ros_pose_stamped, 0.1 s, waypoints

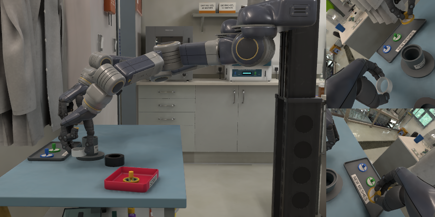R 667 22 99, 0 0 -100, 88 47 0, 5, tips 15 35 124, 24 56 125, 6 54 126, -10 41 61, -21 40 56. L 594 234 57, 0 1 -100, -95 31 0, 38, tips 15 -20 124, 23 -72 125, 6 -72 125, -10 -41 61, -22 -40 56. Base. Camera 321 1344 331, 2 -99 -14, -100 -2 0
right_pose: {position: {x: 0.6670, y: 0.0219, z: 0.0989}, orientation: {x: 0.514, y: 0.857, z: 0.000, w: 0.002}}
right_gripper: {position: 0.0052}
right_thumb: {thumb_x: 0.0151, thumb_y: 0.0347, thumb_z: 0.1242}
right_index: {index_x: 0.0241, index_y: 0.0556, index_z: 0.1252}
right_middle: {middle_x: 0.0059, middle_y: 0.0542, middle_z: 0.1258}
right_ring: {ring_x: -0.0097, ring_y: 0.0410, ring_z: 0.0612}
right_little: {little_x: -0.0214, little_y: 0.0402, little_z: 0.0557}
left_pose: {position: {x: 0.5944, y: 0.2343, z: 0.0572}, orientation: {x: -0.589, y: 0.808, z: 0.002, w: 0.002}}
left_gripper: {position: 0.0376}
left_thumb: {thumb_x: 0.0148, thumb_y: -0.0196, thumb_z: 0.1241}
left_index: {index_x: 0.0234, index_y: -0.0720, index_z: 0.1253}
left_middle: {middle_x: 0.0060, middle_y: -0.0725, middle_z: 0.1252}
left_ring: {ring_x: -0.0095, ring_y: -0.0406, ring_z: 0.0611}
left_little: {little_x: -0.0216, little_y: -0.0402, little_z: 0.0558}
base: {forward: 0.0000, left: 0.0000, turn_left: 0.000}

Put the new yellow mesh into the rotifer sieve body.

right_pose: {position: {x: 0.6332, y: 0.0635, z: 0.1096}, orientation: {x: 0.503, y: 0.864, z: 0.000, w: 0.002}}
right_gripper: {position: 0.0000}
right_thumb: {thumb_x: 0.0152, thumb_y: 0.0377, thumb_z: 0.1233}
right_index: {index_x: 0.0237, index_y: 0.0537, index_z: 0.1246}
right_middle: {middle_x: 0.0058, middle_y: 0.0522, middle_z: 0.1250}
right_ring: {ring_x: -0.0098, ring_y: 0.0412, ring_z: 0.0614}
right_little: {little_x: -0.0208, little_y: 0.0397, little_z: 0.0558}
left_pose: {position: {x: 0.5916, y: 0.2445, z: 0.0763}, orientation: {x: -0.533, y: 0.846, z: 0.000, w: 0.000}}
left_gripper: {position: 0.0227}
left_thumb: {thumb_x: 0.0151, thumb_y: -0.0238, thumb_z: 0.1236}
left_index: {index_x: 0.0231, index_y: -0.0692, index_z: 0.1248}
left_middle: {middle_x: 0.0065, middle_y: -0.0719, middle_z: 0.1243}
left_ring: {ring_x: -0.0096, ring_y: -0.0406, ring_z: 0.0608}
left_little: {little_x: -0.0205, little_y: -0.0392, little_z: 0.0567}
base: {forward: 0.0000, left: -0.0004, turn_left: -0.001}
